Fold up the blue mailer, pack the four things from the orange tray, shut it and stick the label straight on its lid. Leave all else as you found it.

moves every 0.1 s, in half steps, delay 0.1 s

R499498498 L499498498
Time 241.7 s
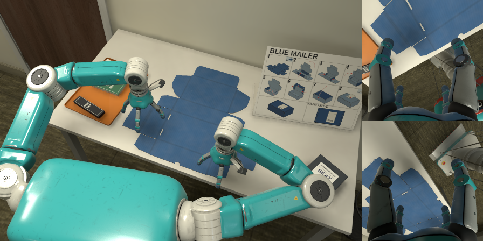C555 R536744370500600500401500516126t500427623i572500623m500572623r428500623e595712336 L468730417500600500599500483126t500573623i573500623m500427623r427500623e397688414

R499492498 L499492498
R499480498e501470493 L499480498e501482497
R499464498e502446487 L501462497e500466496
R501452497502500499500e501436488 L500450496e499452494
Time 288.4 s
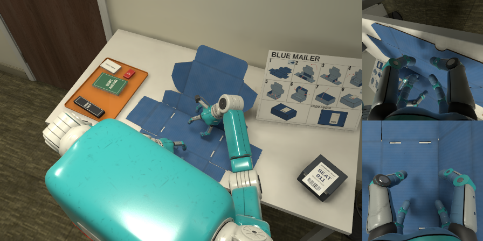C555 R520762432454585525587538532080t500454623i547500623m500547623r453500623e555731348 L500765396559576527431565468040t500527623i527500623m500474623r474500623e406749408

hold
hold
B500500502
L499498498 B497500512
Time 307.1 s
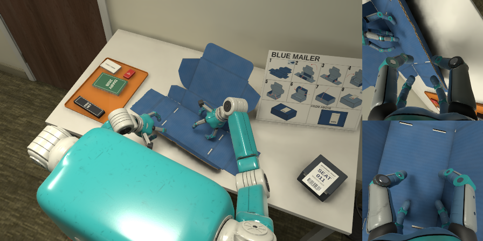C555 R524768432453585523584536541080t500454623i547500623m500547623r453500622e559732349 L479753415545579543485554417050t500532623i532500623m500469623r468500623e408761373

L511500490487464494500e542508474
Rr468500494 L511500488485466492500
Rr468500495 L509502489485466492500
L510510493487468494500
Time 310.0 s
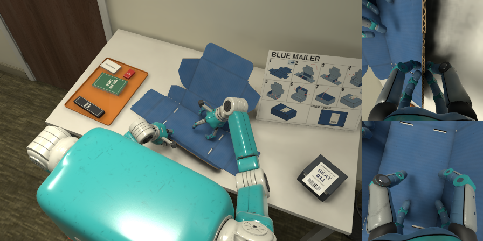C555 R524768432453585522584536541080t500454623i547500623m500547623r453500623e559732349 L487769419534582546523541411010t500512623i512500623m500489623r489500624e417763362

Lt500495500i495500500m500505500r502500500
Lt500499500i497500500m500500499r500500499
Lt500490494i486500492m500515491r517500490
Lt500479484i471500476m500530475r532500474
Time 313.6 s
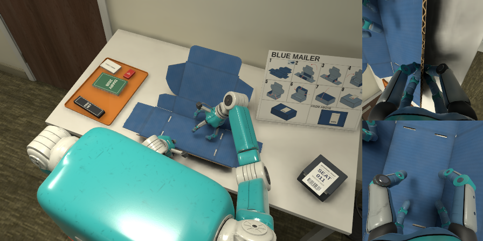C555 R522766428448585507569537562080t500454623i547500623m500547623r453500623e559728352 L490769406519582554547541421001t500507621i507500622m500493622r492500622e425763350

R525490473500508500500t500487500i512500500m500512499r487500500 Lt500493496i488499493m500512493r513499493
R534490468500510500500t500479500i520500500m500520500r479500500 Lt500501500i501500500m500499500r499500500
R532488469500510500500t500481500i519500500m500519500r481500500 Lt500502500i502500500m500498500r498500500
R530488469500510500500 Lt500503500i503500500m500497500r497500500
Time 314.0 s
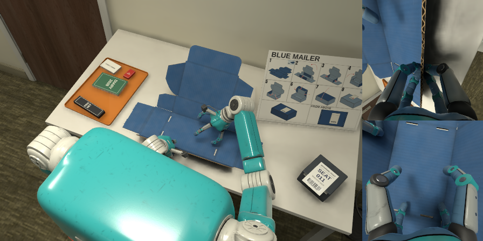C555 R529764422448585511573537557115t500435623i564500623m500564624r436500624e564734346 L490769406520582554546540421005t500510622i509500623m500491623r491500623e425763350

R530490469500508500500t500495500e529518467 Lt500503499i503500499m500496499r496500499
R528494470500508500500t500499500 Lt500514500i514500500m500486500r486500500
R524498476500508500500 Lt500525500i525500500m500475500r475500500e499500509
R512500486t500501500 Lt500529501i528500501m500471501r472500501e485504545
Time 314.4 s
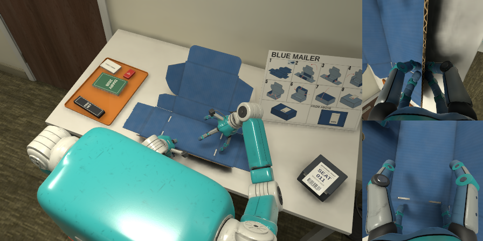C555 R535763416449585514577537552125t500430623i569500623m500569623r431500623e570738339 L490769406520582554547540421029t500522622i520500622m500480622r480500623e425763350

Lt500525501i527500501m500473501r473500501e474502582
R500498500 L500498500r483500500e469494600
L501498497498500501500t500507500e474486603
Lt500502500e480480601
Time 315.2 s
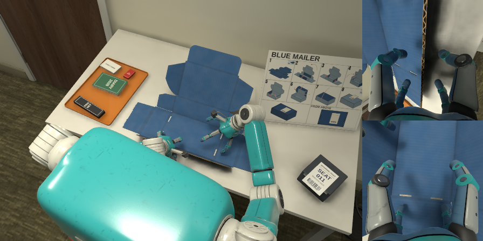C555 R535763416449585515577537552124t500431623i569500623m500569623r431500623e570738338 L491769406519582554547540421080t500547623i546500623m500453623r454500623e417755391

Le502450585
Le507444580
L499498498e513442574
R499504498 L494484489e517454553
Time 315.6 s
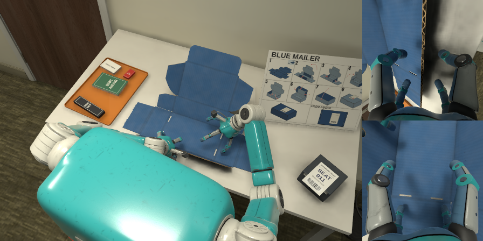C555 R535763416449585515577537552124t500431623i569500623m500569623r431500623e570738338 L491769406519582554547540422080t500547623i546500623m500453623r454500623e418743408

R499514498 L492464475e534438560
R499518498 L491454467e561394585
R499516498 L488452470e574372586
R499514498 L480456483496508506500e538398559
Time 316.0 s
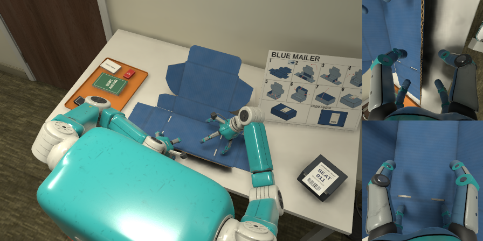C555 R535766416449585515577537552124t500431623i569500623m500569623r431500623e569739338 L489760400520582554547540422080t500547623i546500623m500453623r454500623e429723424

R499518498 L472464498490518507500e484436537
R499520498m500501500 L469476514486524509500e443452531
L469486529483530512500
L471490534481532512500
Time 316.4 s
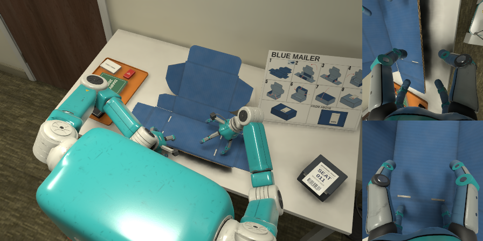C555 R535766416451586515578536552124t500431623i569500623m500568623r431500623e569738338 L482755403522589540527534410080t500547623i546500623m500453623r454500623e420711431

L470492537482534510500
L470492537482534510500
Rm500502500 L470492537483532512500
L472492536483532512500
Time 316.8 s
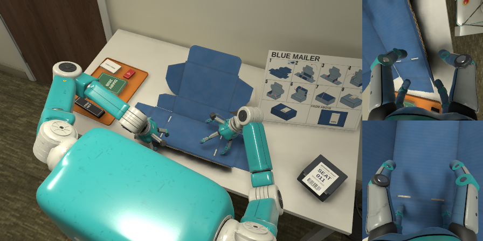C555 R535766416451586515578536552124t500431623i569500623m500568623r430500623e569738338 L475754409523594525505524403080t500547623i546500623m500453623r454500623e401698433

Rr501500501 L471492534483532512500
L469492535483532512500
L472494536483532512500
L472498536483532512500
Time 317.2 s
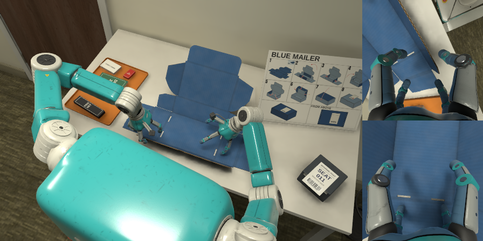C555 R535766416451586515578535552124t500431623i569500623m500568623r431500623e569738338 L468753417518598505477509403080t500547623i546500623m500453623r454500623e390689431

Rm500503500 L472504536483534512500
L479534526488524508500
L492570513493512504500
Rm500503499 L502580512
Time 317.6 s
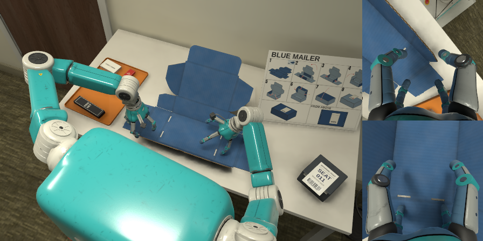C555 R535766416451586515578535552124t500431623i569500623m500568624r431500623e569738338 L464763421513599494463500407080t500547623i546500623m500453623r454500623e388690429

L507566521e513532502
L514542537
Rm500504498 L522522554
L532500559
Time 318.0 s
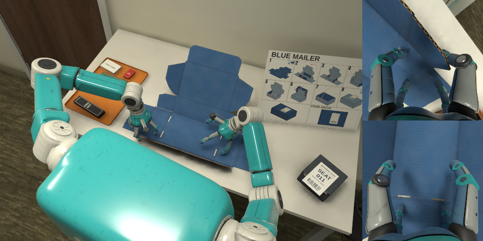C555 R535766416451586515578535552124t500431623i569500623m500568624r431500623e569738338 L467771430513599495463500407080t500547623i546500623m500453623r454500623e392695430

L542482558
L557472547
L567470531t500499500
L573478510
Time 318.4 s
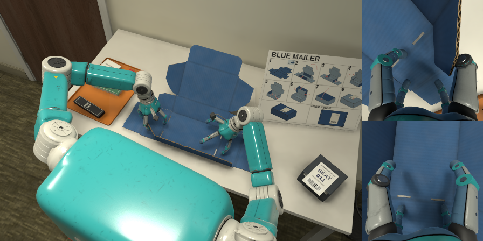C555 R535766416451586514578536552124t500431623i569500623m500569623r431500623e569738338 L478767438513599495463500407081t500548623i546500623m500453623r454500623e402695433

L575486491
Rm500505498 L570496469e565506506
L559504454t500498500
L539512445
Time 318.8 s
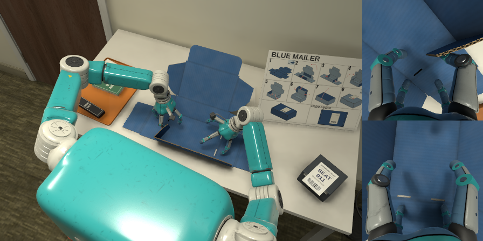C555 R535766416451586514578536552124t500431623i569500623m500569623r431500623e569738338 L492766433513599495463500407080t500546623i546500623m500453623r454500623e415697435

Rm500505499 L522514445
L509510462
L503504484t500501500
Lt500502500
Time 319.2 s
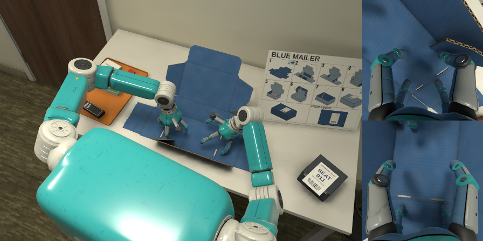C555 R535766416451586514578536552124t500431623i569500623m500569623r431500623e569738338 L495768425513599495463500407078t500545623i546500623m500453623r454500623e418699434

hold
Lt500502500
Rm500506498 Lt500502500
hold
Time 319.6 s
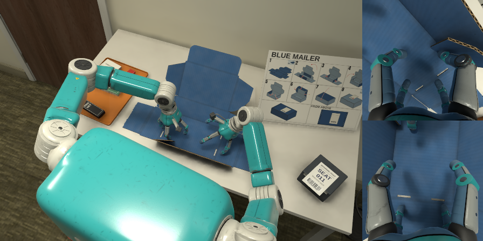C555 R535766416451586514578535552124t500431623i569500623m500569623r431500623e569738338 L495768425513599495463500407079t500546623i546500623m500453623r454500623e419700434

Lt500502500
Lt500502500
hold
Lt500502500
Lt500502500
hold
Lt500502500
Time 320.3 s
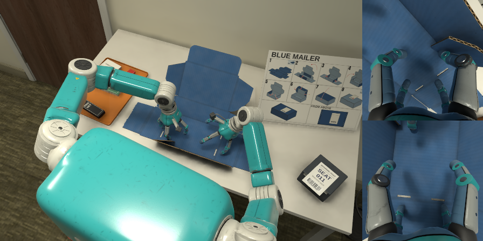C555 R535766416451586514578535552124t500431623i569500623m500569623r431500623e569738338 L495768425513599495463500407080t500547623i546500623m500453623r454500623e418700434

Rm500507497
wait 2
Rr501500500
Rm500507498
hold
L501500502t500501501
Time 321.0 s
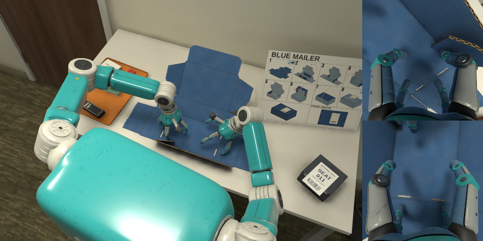C555 R535766416451586514578536552124t500431623i569500623m500569623r431500623e569738338 L495768425513599495463500407080t500547623i546500623m500453623r454500623e418700434

hold
hold
Rr501500501
Rm500508498 L501498502
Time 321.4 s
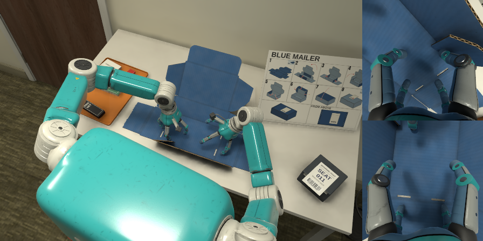C555 R535766416451586515578535552124t500431623i569500623m500569623r431500623e569738338 L495768425513599495463500407081t500547624i546500623m500453623r454500623e418700434

L490492528
L473484565t500500499
Rm500508497r501500501 L450480579
L432484570
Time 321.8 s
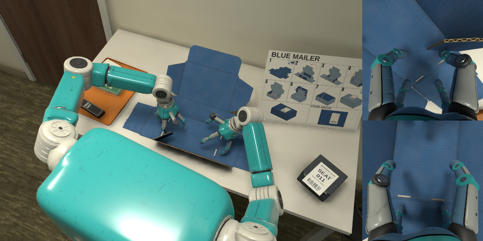C555 R535766416451586515578535552124t500431623i569500623m500569624r431500623e569738338 L489765436513599495463500407081t500547623i546500623m500453623r454500623e412697435

Rm500508496 L421494561t500499500
L420504559e432482490
L424518558
R501518497500500506500 L430534558
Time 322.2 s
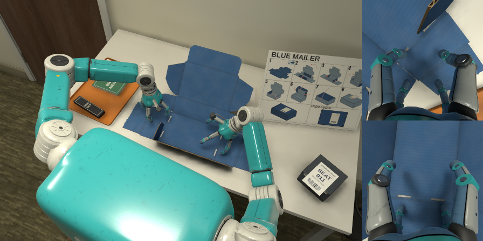C555 R535766416451586514578536552124t500431623i569500623m500569623r431500623e569738338 L470768450513599495463500407080t500547623i546500623m500453623r454500623e398694433

Rm500508497 L468534557
L516524556
L550510532
Rm500509497 L557502501
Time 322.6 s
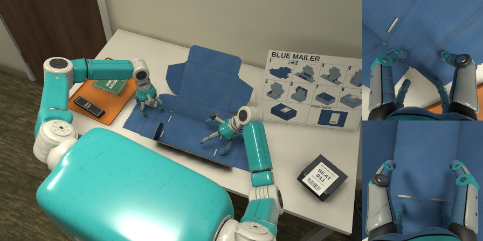C555 R535766416451586514577536552124t500431623i569500623m500569623r431500623e569738338 L474772458513599494463500407080t500546623i546500623m500453623r454500623e403698433

L536494469
L508488447
L496480436e477482499
L499474433m500501500
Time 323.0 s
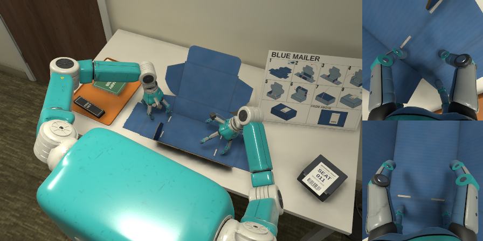C555 R535766416451586514577536552125t500431623i569500623m500569623r431500623e569738338 L476769447513599495463500407081t500546623i546500623m500452623r454500623e403696433

L517472436
L534474443
L552484454m500502500
Rr501500500 L564492463
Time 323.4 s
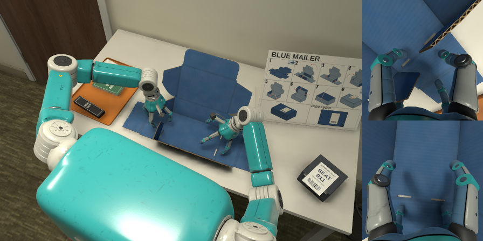C555 R535766416451586514577536552125t500431623i569500623m500569623r431500623e569738338 L483765437513599495463500407081t500546623i546500623m500452623r454500623e406695434

L568500482m500502500
L570508501
L564514515
L552514523
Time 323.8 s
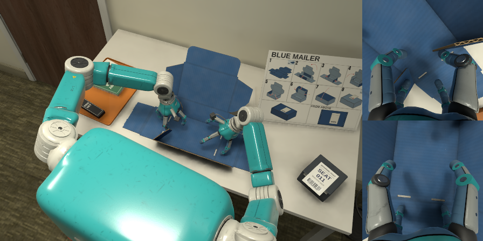C555 R535766416451586514577536552125t500431623i569500623m500569623r431500623e569738338 L497767436513599495463500407078t500546623i546500623m500455623r454500623e420698435

L530510520
L512504511
hold
Rr501500501 Lm500499500
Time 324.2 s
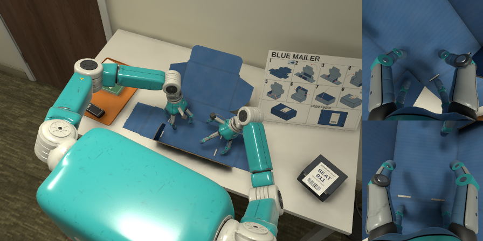C555 R535766416451586514577536552125t500431623i569500623m500569623r431500623e569738338 L500768438513599495463500407078t500546623i546500623m500455623r454500623e424700434

Lm500498500
hold
hold
Lm500497500
Rm500510497
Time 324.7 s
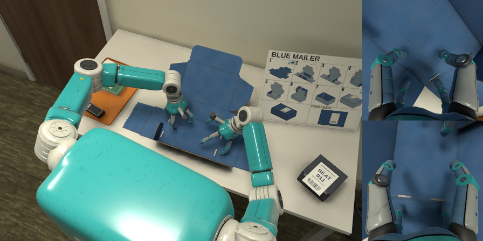C555 R535766416451586514577536552125t500431623i569500623m500569623r431500623e569738338 L500768438513599495463500407079t500546623i546500623m500454623r454500623e424700434

hold
hold
Lm500497500
hold
hold
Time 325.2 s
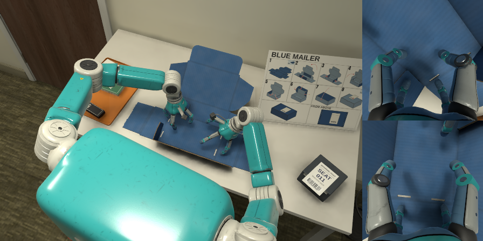C555 R535766416451586515578535552124t500431623i569500623m500569624r431500623e569738338 L500768438513599495463500407080t500546623i546500623m500453623r454500623e424700434

L489472493
Rm500510495 L475436481e470458510
L473408481
L480398490m500501500
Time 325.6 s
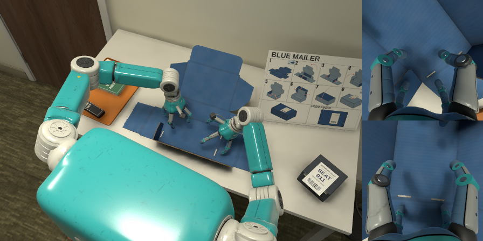C555 R535766416451586515578536552124t500431623i569500623m500569624r431500623e569738338 L497759436513599495463500407081t500546623i546500623m500452623r454500623e418692436

L480418504494504494500
L472454517488510483500
L464484526483514474500
L464498531480516471500
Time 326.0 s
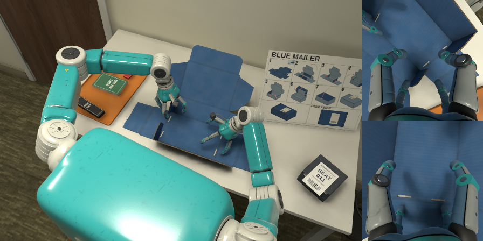C555 R535766416451586514577536552125t500431623i569500623m500569623r431500623e569738338 L491745437524596487457498410080t500546623i546500623m500453623r454500623e407689435

L464506531480516471500
L464508531480514471500
L464510531480514471500
L466510530481516473500
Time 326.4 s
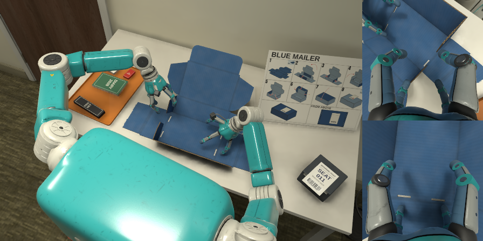C555 R535766416451586514577536552125t500431623i569500623m500569623r431500623e569738338 L484746443540587472448496414080t500546623i546500623m500453623r454500623e395695432

L466508530482516470500
Rm500510497 L466508530482516470500
L464512531480516471500
L465514528481516473500
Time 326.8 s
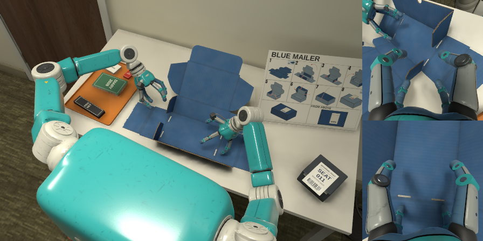C555 R535766416451586514577536552125t500431623i569500623m500569623r431500623e569738338 L476748449553572455438497422080t500546623i546500623m500453623r454500623e391702429

L472538524484512478500
Rr500500501 L481568519490508482500
Rr500500501 L490560509494506489500e524532496
Rm500510496r500500501 L497526503
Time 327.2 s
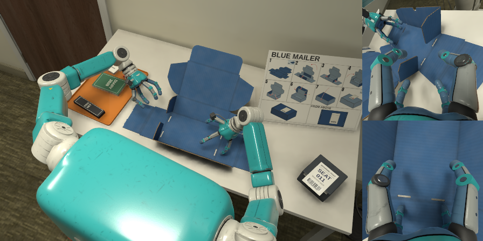C555 R535766416451586514577536552125t500431623i569500623m500569624r431500624e569738338 L471758453559558444431500427080t500546623i546500623m500453623r454500623e396711427

Rr500500499
Rr500500499
Lt500505500i505500500m500496500r503500500
Lt500509502i513500500m500491501r510500500
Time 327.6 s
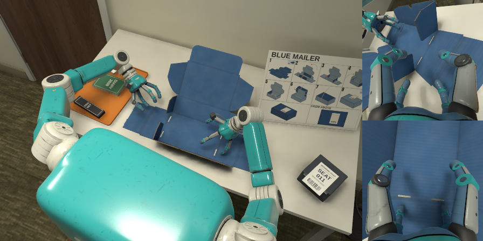C555 R535766416451586515577535552125t500431623i569500623m500570623r431500623e569739338 L470759453559557444431500428081t500547623i547500623m500452623r454500623e396711428

Lt500515499m500484498
Lt500524495i511500500m500481497
Lt500527491i509500499m500481495
Lt500521492m500481494
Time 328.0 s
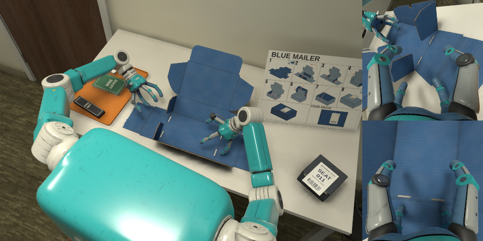C555 R535766416451586515578535552125t500431623i569500623m500570623r431500623e569739338 L470759453559557444431500428124t500571620i561500624m500434621r463500623e396711428

Rr500500501 Lt500515494m500483493
Rm500509495 Lt500510496i502500500m500486494
Lt500508496m500490495
Lt500508495m500492496
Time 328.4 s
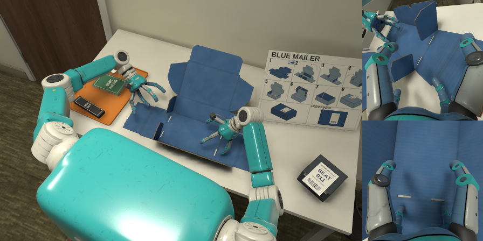C555 R535766416451586514577536552126t500431623i569500623m500570622r431500623e569738338 L470759453559557444431500428126t500588613i565500623m500416614r463500623e396711428

Lt500508495m500494497
R501518497m500508497 Lt500508493m500494497
Rm500507498 Lm500494497
Lm500495497
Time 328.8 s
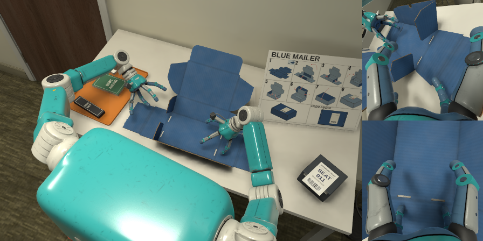C555 R535766416450586514577536552126t500431623i569500623m500571622r431500623e569738339 L470759453559557444431500428126t500596607i565500623m500410612r463500623e396711428

R501522497r501500500 L515514501500502500500m500495496
R501528496502500506500m500507498 L533534504498504501500t500502499m500495496
R501532496m500506498 L547536497499506503500
R501538496501500508500m500506499 L552526492m500495496
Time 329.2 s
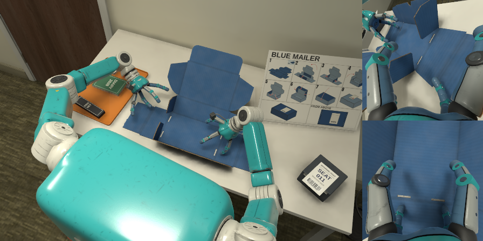C555 R535766416451586514577536552126t500431623i569500623m500571622r431500623e569738338 L476764452558557442429500430126t500598606i565500623m500405609r463500623e404714428

L552514485500502500500
R499540496m500505499 L548506480
Rr501500502 L530500469500498500500
L504498459500494500500
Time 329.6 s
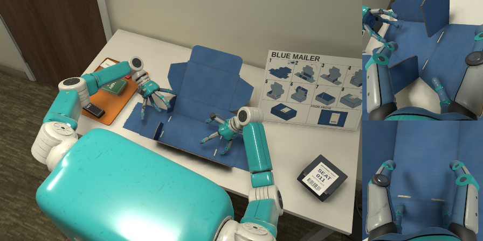C555 R535766416451586515578535552126t500431623i569500623m500571623r431500622e569738338 L485766448557557442429500430126t500598606i565500623m500403607r463500623e408716428

Rm500505499 L486498450500494500500m500496497
R501540496501498510500 L483498449498494501500m500496496e439496486
Rm500504499 L493498458500488500500m500496496
L504500467504478499500m500502502
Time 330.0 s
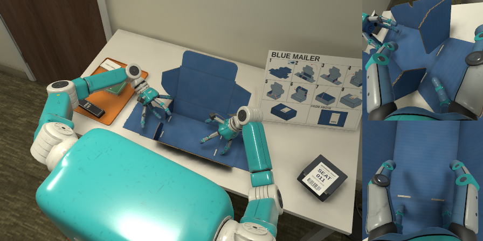C555 R535766416451586514578535552126t500431623i569500623m500570623r431500624e569738339 L482765438560558445433500426126t500598606i565500623m500398602r463500623e394716425

L515502474505470496500m500501501
L522502483505466496500m500501501
L525504488505464496500
Rm500503498 L525504488505466496500
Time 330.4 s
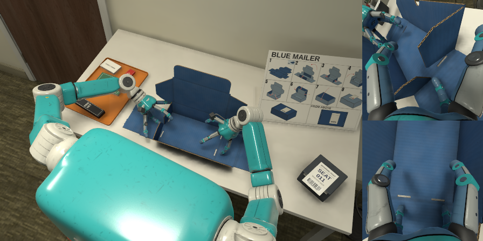C555 R535766416452586514578535552126t500431623i569500623m500570623r431500624e569738339 L486766433572558463452505413126t500598606i565500623m500399604r463500623e385716421

Rr501500500 L521502493497476499500
Rm500503499 L518502503487490504500t500498501
L517508507487498504500t500497501
Rm500502500r501500501 L516512503492500502500t500496502
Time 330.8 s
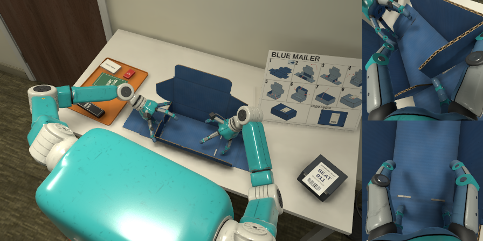C555 R535767416451586514578535552126t500431623i569500623m500571622r431500623e569738339 L489766433577558472465502406126t500598605i565500623m500399603r464500623e385716420

L512512498
R501538496m500501500 Lt500501500
Lt500503499r497500501
Lt500504498r495500501
Lt500501500r497500500
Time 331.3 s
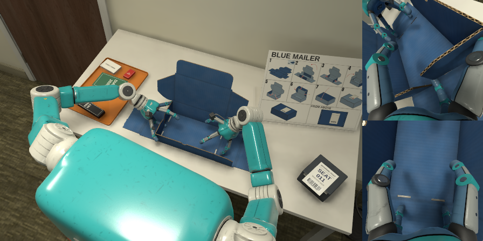C555 R535767416451586514578535552126t500431623i569500623m500571622r431500623e569738339 L489767433577558472465501406126t500600604i565500623m500398602r466500623e386717420

Rm500500501 Lt500489509m500508508r491500499
Lt500473519r488500499
Lt500469520r487500499
Lr485500500
Rm500499500 Lr484500499
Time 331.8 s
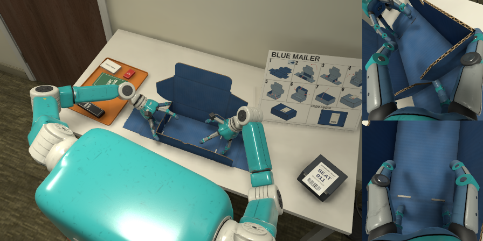C555 R535767416452586514578535552126t500431623i569500623m500571623r431500623e569738338 L489767433577557471464501407126t500590613i565500623m500400605r461500623e385717420

hold
hold
Rm500498501
hold
hold
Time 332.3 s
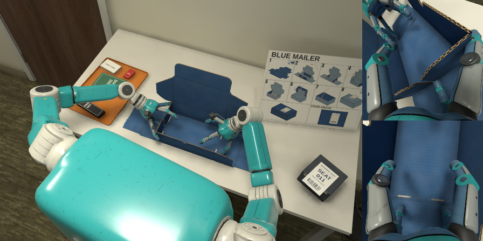C555 R535767416452586514578535552126t500431623i569500623m500571622r431500623e569738339 L489767433577557471464501407126t500589613i565500623m500401605r460500623e385717420

Rm500497502r501500502 L516514499
L516518499
L516522499
L516524499497500503500
Rm500496501 L518528498
L518530498
